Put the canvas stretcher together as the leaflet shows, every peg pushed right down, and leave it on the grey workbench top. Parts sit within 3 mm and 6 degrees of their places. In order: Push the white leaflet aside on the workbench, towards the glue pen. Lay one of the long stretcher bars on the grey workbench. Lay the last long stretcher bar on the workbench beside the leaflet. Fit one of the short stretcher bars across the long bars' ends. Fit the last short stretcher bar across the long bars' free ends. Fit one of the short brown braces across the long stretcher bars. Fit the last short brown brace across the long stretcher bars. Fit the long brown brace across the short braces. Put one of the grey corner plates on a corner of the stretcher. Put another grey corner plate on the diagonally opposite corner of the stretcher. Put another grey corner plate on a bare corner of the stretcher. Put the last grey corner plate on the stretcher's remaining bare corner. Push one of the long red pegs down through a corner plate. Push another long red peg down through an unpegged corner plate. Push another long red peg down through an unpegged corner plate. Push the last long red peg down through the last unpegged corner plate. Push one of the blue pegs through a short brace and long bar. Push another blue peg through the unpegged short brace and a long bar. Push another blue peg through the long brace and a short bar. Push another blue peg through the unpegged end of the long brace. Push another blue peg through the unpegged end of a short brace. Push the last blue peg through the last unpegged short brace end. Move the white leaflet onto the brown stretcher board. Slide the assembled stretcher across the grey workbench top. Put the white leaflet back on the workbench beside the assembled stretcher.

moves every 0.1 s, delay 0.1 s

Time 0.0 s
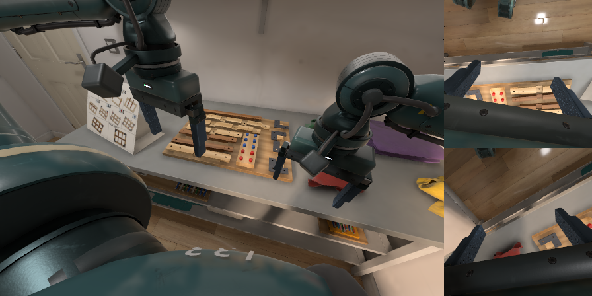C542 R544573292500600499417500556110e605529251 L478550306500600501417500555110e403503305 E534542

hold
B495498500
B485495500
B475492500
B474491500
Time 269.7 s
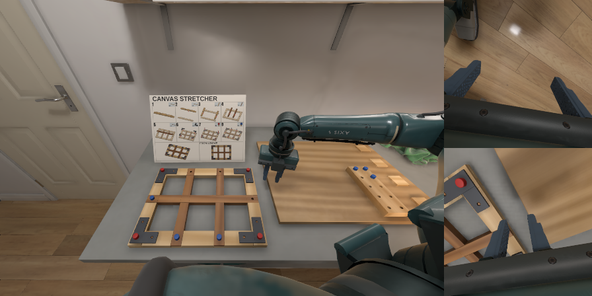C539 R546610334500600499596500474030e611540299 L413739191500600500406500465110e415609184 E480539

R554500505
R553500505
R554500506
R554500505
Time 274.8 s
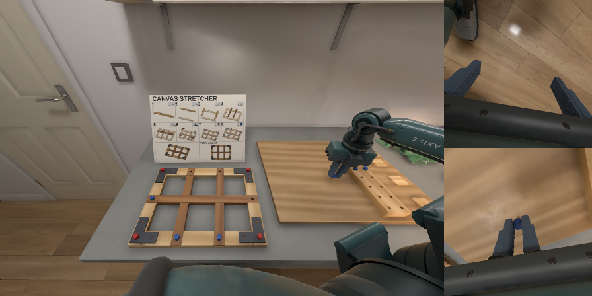C539 R596608335500600500596499474013e627544268 L413739191500600500406500465110e415609184 E480539

R447500491
R447500492
R447500492
R448501491
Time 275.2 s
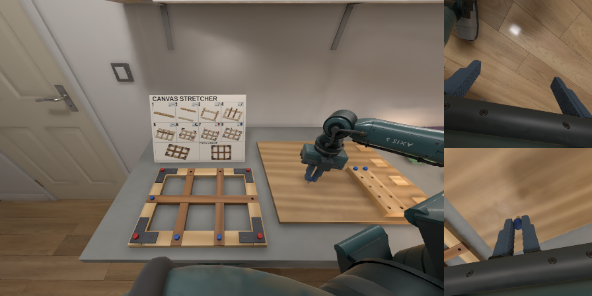C539 R574607332500600499596499473013e624543277 L413739191500600500406500465110e415609184 E480539

R449500491e481493535
R448500492e477490537 Le500500500
R448501492
R449504492
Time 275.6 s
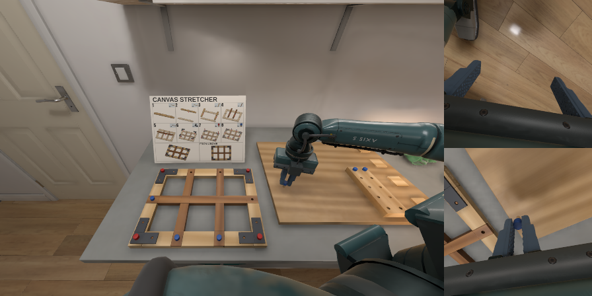C539 R551608328500600499596499474013e616540292 L413739191500600500406500465110e415609185 E480539

R453509492
R460517494
R472521495
R487522498
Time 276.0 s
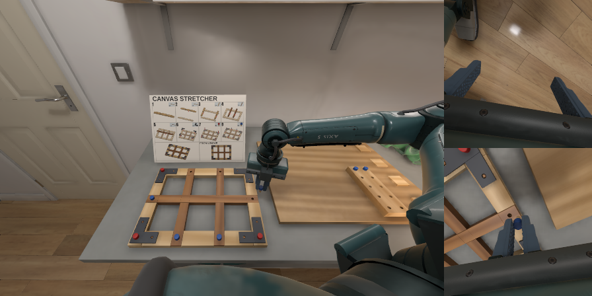C539 R531612325501600499596499473013e602539308 L413739191500600500406500465110e415609184 E480539

R497517500
hold
hold
hold
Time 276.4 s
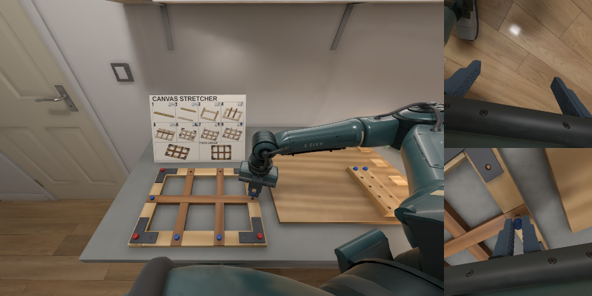C539 R528619324500600499596499473013e598542311 L413739191500600500406500465110e415609184 E480539

hold
R501502500
R500504500e499498501
R500505500
R500504500
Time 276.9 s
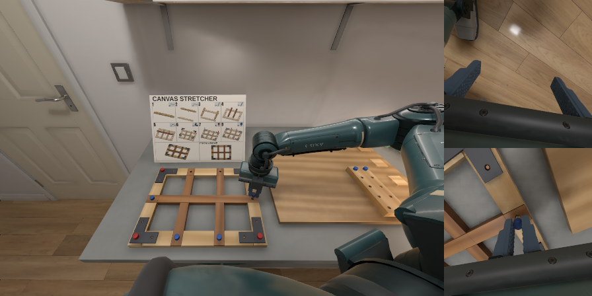C539 R528619324500600499596500473013e598542311 L413739191500600500406500465110e415609184 E480539

R500506500
R500508500
R500510500
R500509500
